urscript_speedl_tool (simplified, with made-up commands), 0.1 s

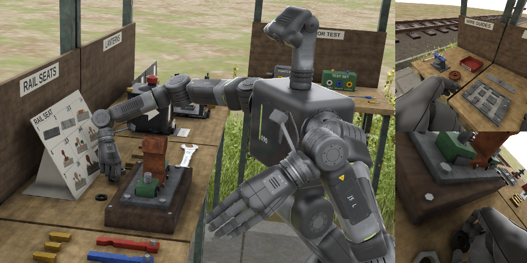R -252 792 1791, 0 100 0, 39 0 -92, 20, tips 17 22 107, 17 71 108, 7 44 67, -10 40 59, -21 39 53. L 90 474 957, -51 77 39, 60 0 80, 96, tips 15 12 123, 21 -106 124, 4 -106 125, -13 -107 122, -28 -104 102. Base. Camera 794, 2 31 95, 100 -6 0

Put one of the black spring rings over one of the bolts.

right: speedl(in_tool([-0.001, 0.002, -0.115, -0.08, 0.04, -0.10]), a=5)
right: rq_move(240)
right: set_thumb([0.000, 0.000, 0.000])
right: set_index([0.000, 0.000, 0.000])
right: set_middle([0.000, 0.000, 0.000])
right: set_ring([0.000, 0.000, 0.000])
right: set_little([0.000, 0.000, 0.000])
left: speedl(in_tool([0.000, 0.000, 0.000, 0.00, 0.00, 0.00]), a=5)
left: rq_move(0)
left: set_thumb([0.000, 0.000, 0.000])
left: set_index([0.000, 0.000, 0.000])
left: set_middle([0.000, 0.000, 0.000])
left: set_ring([0.000, 0.000, 0.000])
left: set_little([0.000, 0.000, 0.000])
set_base([0.000, 0.000, 0.00])
